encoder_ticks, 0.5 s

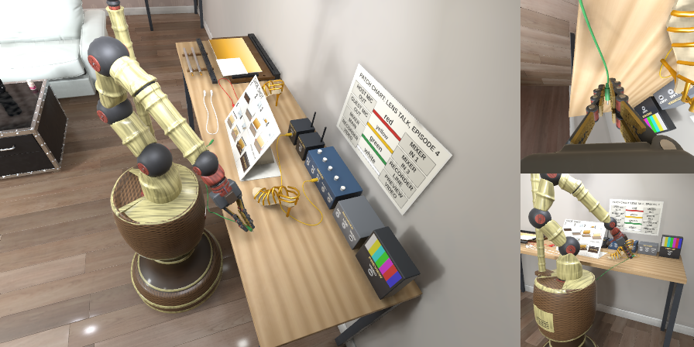R joints 37 -42 49 125 3 11 17, 371 -251 943, 49 -35 -80, 78 58 22, 9. Torso joints 92. Base. Camera 300 -793 1854, 12 65 -75, 99 -9 8
2468,1570,2603,3466,2088,2178,2245,9,92,0,0,2048

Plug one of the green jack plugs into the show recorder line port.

2435,1752,2620,3273,1952,2186,2042,0,93,0,0,2048
